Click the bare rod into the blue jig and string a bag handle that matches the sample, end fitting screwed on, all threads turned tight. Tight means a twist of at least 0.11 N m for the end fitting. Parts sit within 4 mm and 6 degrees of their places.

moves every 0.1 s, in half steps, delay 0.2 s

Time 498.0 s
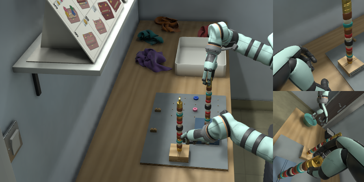C532 R563719612499600501458500409025t513521605i518558606m503558606e599710691 L540743541507591542598500482029t513489591i513432591m505463562e618711472

R504498499500434498500
R504496499500462498500
R504498501
hold
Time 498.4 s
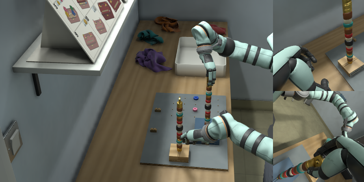C532 R563719611499600500516500401025t513521605i518558606m503558606e593716682 L540743541508591542598500482029t513489591i513432591m505463562e618711472

hold
Rt500503500i500496500m500496500
Ri500498499m500498499
Rt501508499i500495499m500497499
Rt500501500i500499500
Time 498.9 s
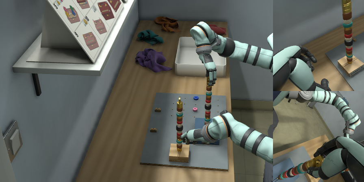C532 R563720611500600500518500402022t513522605i518557606m503557606e593716681 L540743541508591542598500482029t513489591i513432591m505463562e618711472

Rt500505499i500497500m500498500
Rt501508498i500495499m501497500
R502496502500502500500t501511497i500493498m501496499
R502496502500516500500
R504498499500534500500t501512497i500493498m500496499
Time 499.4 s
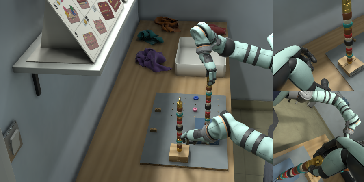C532 R563720611500600500518500402017t513524604i518553605m503554605e593716681 L540743541508591542598500482029t513489591i513432591m505463562e618711472

R504498499500554500500
R502496500500570500500t501513496m500496499
R502496500498576502500t501512496
R502496500498578502500t501510497i499495499
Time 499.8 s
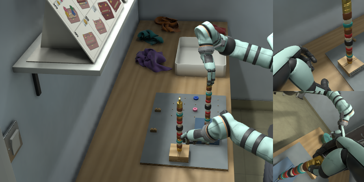C532 R563720611500600501493501400015t513525604i518552605m504553605e595716685 L540743541508591542598500482029t513489591i513432591m505463562e618711472

R500494500498578500500t501509498i499496499m500497499e519464515
R500494500498578500500t501508498i499497499
R502496500500578500500t501507498m500498499
R502496502500578500500t501506498i500498499
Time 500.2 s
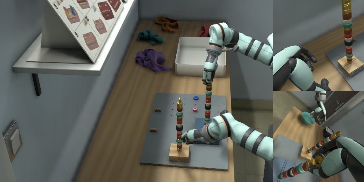C532 R563720611499600500439500421015t513525604i518552605m504553605e600709691 L541743541508591542598500482029t513489591i513432591m505463562e618711472

R500496502498578500500
R500496502498578500500t501507498
R500496502500578500500t502511497i499495499m500497499
R500496502500578500500
